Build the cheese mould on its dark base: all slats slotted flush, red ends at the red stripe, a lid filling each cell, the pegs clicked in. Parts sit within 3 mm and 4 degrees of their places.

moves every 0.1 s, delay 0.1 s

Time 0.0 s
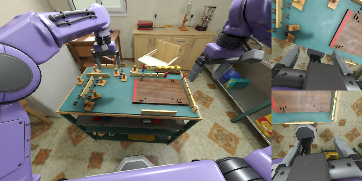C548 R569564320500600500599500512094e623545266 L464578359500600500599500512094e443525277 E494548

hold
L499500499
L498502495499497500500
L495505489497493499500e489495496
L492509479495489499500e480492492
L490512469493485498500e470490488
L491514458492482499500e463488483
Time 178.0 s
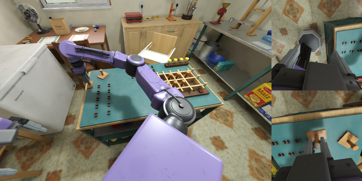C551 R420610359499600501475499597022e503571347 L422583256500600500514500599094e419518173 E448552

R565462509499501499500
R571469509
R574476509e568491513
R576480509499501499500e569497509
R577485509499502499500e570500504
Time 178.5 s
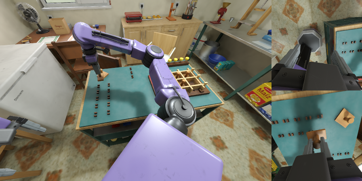C551 R446597362499600501476499597022e527566354 L422582256500600500514500599094e419518172 E448552

R577488510e570501499
R578491510e569503494
R578493509500501499500e566507490
R578496509500501499500
R578498509
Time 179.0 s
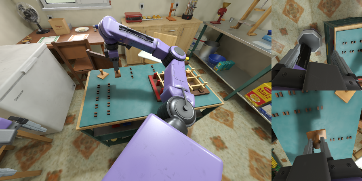C551 R472594366499600500477499597022e548567353 L422583256500600500514500599094e419518172 E448552

R578500510500501499500
R578501510499502499500
R578503510
R578505510
R578507510500501499500
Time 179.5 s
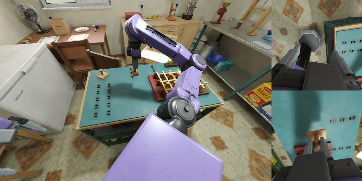C551 R505594371499600500479500598022e576574342 L422583256500600500514500599094e419518172 E448552

R577510510500501499500e547517460
R577512509e542512458
R577514509500502499500e540507455
R576518509e536503454
R573522509e531502455
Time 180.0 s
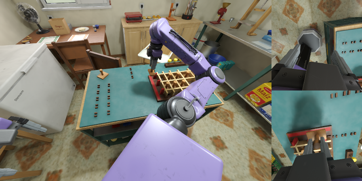C551 R534599375499600500481500598022e593579326 L422583256500600500514500599094e419518172 E448552

R562526508e524504461
R548529506e517509469
R530523504
R515514502
hold
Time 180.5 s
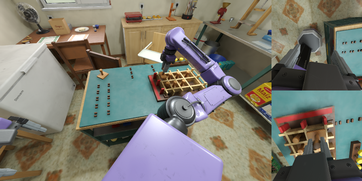C551 R552608378500600500481500598022e600581315 L421582256500600500514500599094e419518172 E448552

hold
hold
hold
R502502499501501505500
R503504498503501510500
R503506498503500510500
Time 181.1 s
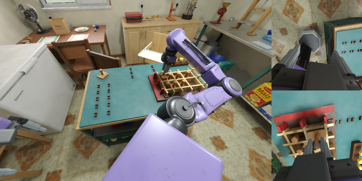C551 R552609377497600501482498598022e600583313 L422582256500600500514500599094e419518172 E448552

R503506498
R503504498
R503503498500500500500
R501503498498500495500
R498504499497500491500
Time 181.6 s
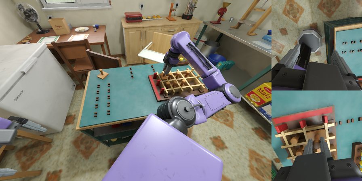C551 R553610377491600503482495598022e601587310 L422582256500600500514500599094e419518172 E448552

R497504500497500491500
R497503501
hold
hold
R500499500
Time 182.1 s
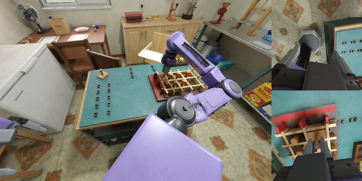C551 R553612377499600500482500598022e600583313 L422582256500600500514500599094e419518172 E448552

hold
hold
hold
R499508500
R499517500
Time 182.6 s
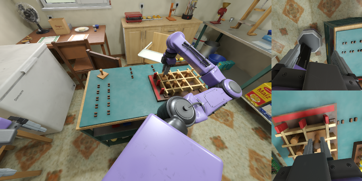C551 R553611377499600500482500598022e600583313 L422582256500600500514500599094e419518172 E448552

R499524500
R499526500
R500522500
R500516500500500500514
R500509500
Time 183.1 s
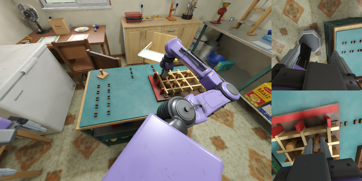C551 R552620377499600500482500598022e600587312 L422582256500600500514500599094e419518172 E448552

hold
R500502500
hold
hold
hold
R500484500500501500500
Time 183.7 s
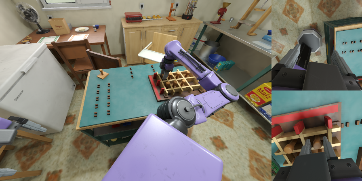C551 R552622377499600500482500598036e600588311 L422582256500600500514500599094e419518172 E448552

R502470502500502500500
R508463507500508500500
R515468513500513499500e498484509
R521480519500519500500
R524490522500522500500
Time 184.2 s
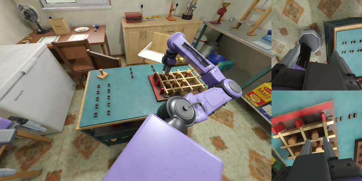C551 R556611381500600500493500600036e600583314 L422582256500600500514500599094e419518173 E448552

R526498524500523500500
R527503523500523500500
R527506523500523499500
R525508522500523499500
R519507516501517499500
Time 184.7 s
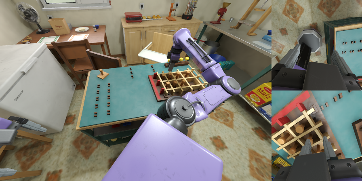C551 R566612390500600500523500597036e599581316 L422582256500600500514500599094e419518172 E448552

R511505510501510500500
hold
R501500501
hold
hold
hold
